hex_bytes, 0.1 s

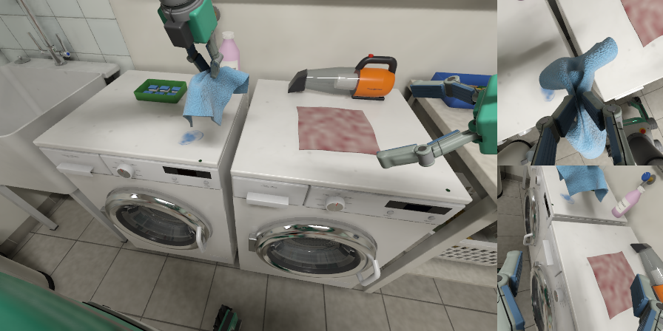R 209 175 248, -56 55 62, 56 -30 77, 116. L -82 185 452, 15 93 34, 93 -1 -38, 8. Base. Camera 1274, 0 73 69, 100 0 0

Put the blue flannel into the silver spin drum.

800800800800800800000800800800800800800F5E77599084C
